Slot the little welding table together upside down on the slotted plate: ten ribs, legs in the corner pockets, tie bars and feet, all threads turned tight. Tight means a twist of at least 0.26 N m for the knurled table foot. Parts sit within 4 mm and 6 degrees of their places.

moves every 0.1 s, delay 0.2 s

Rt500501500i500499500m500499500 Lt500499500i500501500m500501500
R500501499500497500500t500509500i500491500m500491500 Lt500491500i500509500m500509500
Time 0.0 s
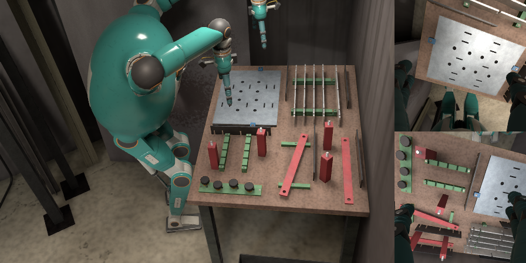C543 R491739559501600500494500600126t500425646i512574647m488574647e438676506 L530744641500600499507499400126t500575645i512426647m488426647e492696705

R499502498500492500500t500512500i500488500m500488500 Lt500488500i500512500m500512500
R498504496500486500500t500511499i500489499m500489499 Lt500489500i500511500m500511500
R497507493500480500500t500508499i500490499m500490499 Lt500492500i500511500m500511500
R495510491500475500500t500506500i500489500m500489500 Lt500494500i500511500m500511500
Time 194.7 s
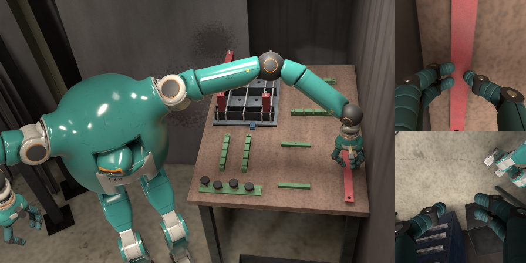C543 R340747432500600499544501590039t500471646i512527647m488527647e270697460 L589803510504600498402505519011t500513644i512485646m488484646e528713545

hold
hold
L495489498500502500500
L490479496500504500500
L480470492500507500500
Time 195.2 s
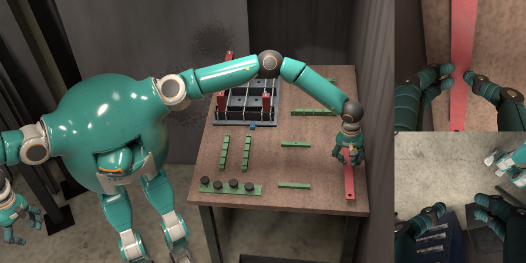C543 R340747432500600499544501590039t500471646i512527647m488527647e270697460 L589801511504600498402505519011t500513644i512485646m488484646e527712546

L470466489500511500500
L463464486500514500500
L459466485500516500500
L457468484500517500500
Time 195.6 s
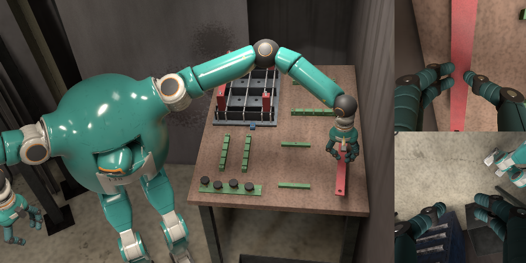C543 R340747432500600499544501590039t500471646i512527647m488527647e270696460 L581789508504600497405505530011t500513644i512485646m488484646e525704554

L456469483500517500500
L456470483500517501500e493497516
L455471483500517501500e495500512
L457473483500516501500
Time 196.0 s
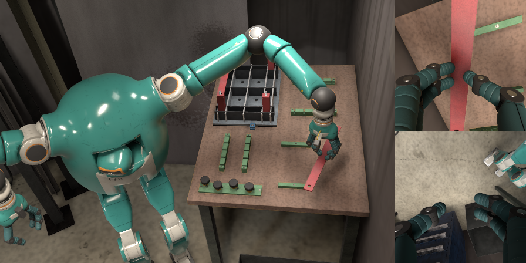C543 R340747432500600499544501590039t500471646i512527647m488527647e270696460 L564777502505600497413506550011t500513644i512485646m488484646e520699565

L461477486500515501500
L470482488500511501500
L479488492500508501500
L489493496
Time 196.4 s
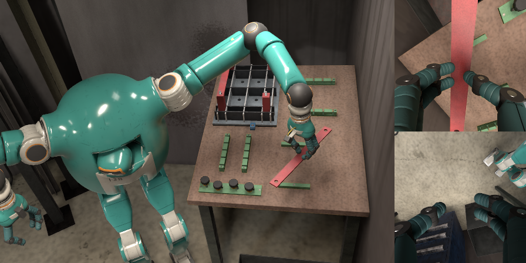C543 R340747432500600499544501590039t500471646i512527647m488527647e270697460 L543764495504600495431506572011t500513644i512485646m488484646e519698569

L497497499500501500500
hold
hold
hold
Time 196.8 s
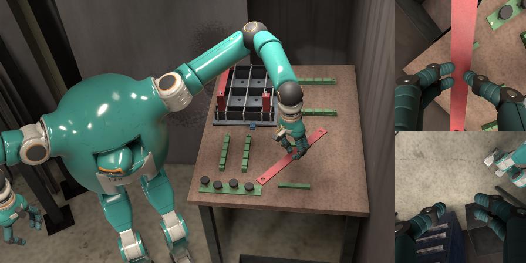C543 R340747432500600499544501590039t500471646i512527647m488527647e270697460 L537761493503600495436506577011t500513644i512485646m488484646e519698569

B499501507
B497504518
B495506531
B493509543
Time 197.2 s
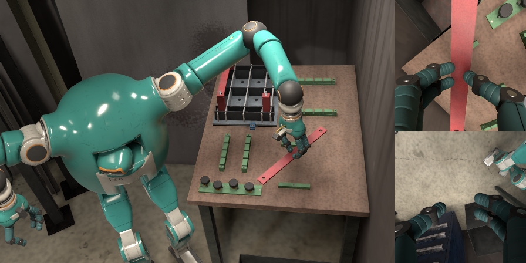C543 R341747431500600499543501590039t500471646i512527647m488527647e271697460 L538761496503600496435505576011t500513644i512485646m488484646e519698570

B491511553
B489512561
B488513568
B487514573
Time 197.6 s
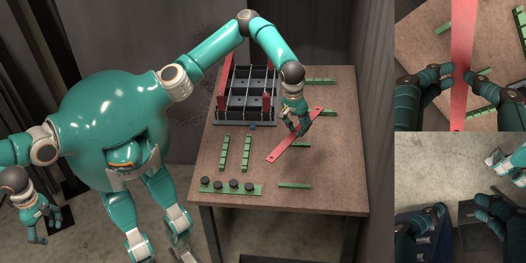C543 R358747431500600499530501595039t500471646i512527647m488527647e283697450 L544761522504600496425505566011t500513644i512485646m488484646e515698590

B487515576
B487515575
B487514573
B488513569
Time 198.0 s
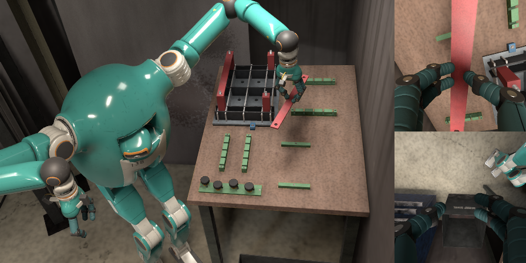C543 R385747435500600499508501600039t500471646i512527647m488527647e307696437 L546761565504600497412505548011t500513644i512485646m488484646e503698624

B489512562
B491511553
B493509543
B495506532
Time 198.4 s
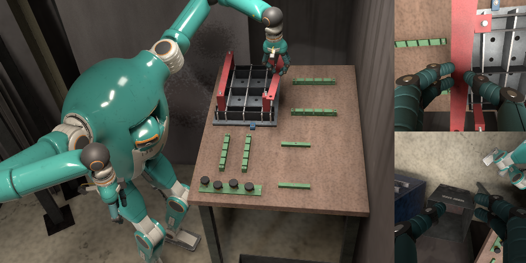C543 R408747444500600499488501599039t500471646i512527647m488527647e332696430 L540761604505600498404505529011t500513644i512485646m488484646e485698654

B497503519
B499501507
hold
hold
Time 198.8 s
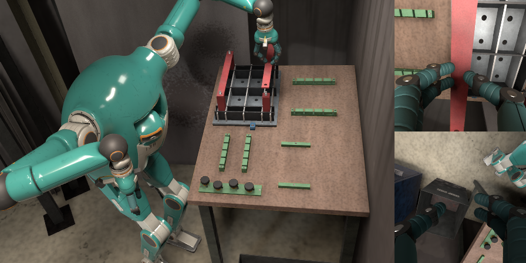C543 R417747449501600499480501598039t500471646i512527647m488527647e345696428 L535761619505600498402505521011t500513644i512485646m488484646e474698667

hold
hold
L499504501500500501500
L499509501501499503500
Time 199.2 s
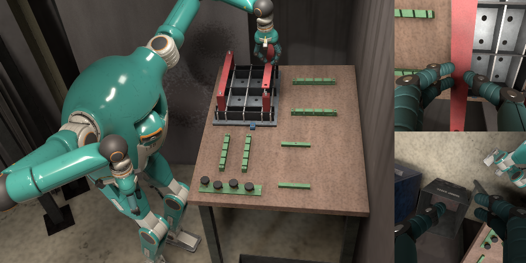C543 R417747448501600499480501598039t500471646i512527647m488527647e345697428 L535761619505600498402505521011t500513644i512485646m488484646e474698666

L499511501501499503500
L500509501501499503500
L500505501
hold
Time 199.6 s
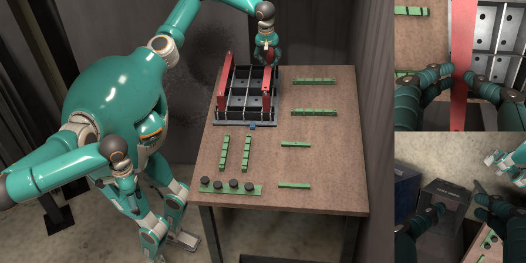C543 R417747448501600499480501598039t500471646i512527647m488527647e345697428 L535764619502600499402502520011t500513644i512485646m488484646e475698666

hold
hold
L499500500499500499500
L499502501499500497500
L498503502499500495500
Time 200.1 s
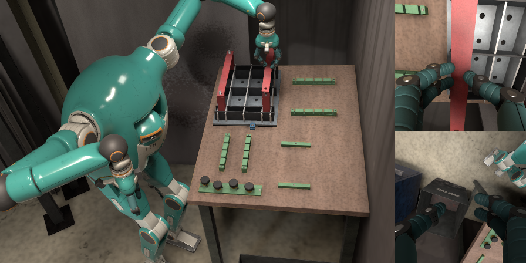C543 R417747448501600499480501598039t500471646i512527647m488527647e345697428 L535766619501600500402501519011t500513644i512485646m488484646e476699665

L498504501499500495500
L499504500499500497500
L499505500
L500505500
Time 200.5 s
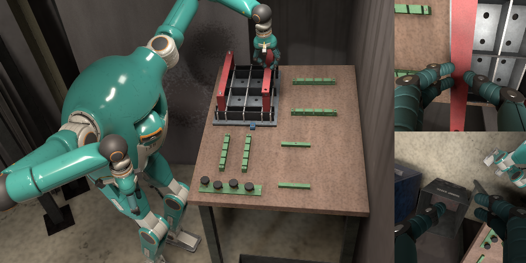C543 R417747448501600499480501598039t500471646i512527647m488527647e345697428 L534768620507600498402507519011t500513644i512485646m488484646e473698667

L500504500
L500504500
L499505500
L499505500
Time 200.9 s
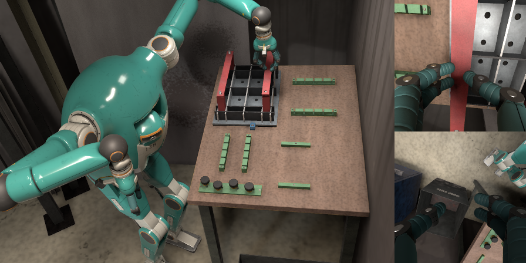C543 R417747448501600499480501598039t500471646i512527647m488527647e345697428 L534770620507600497402507519011t500513644i512485646m488484646e473698667

L500504500
L500504500
L500503500
hold
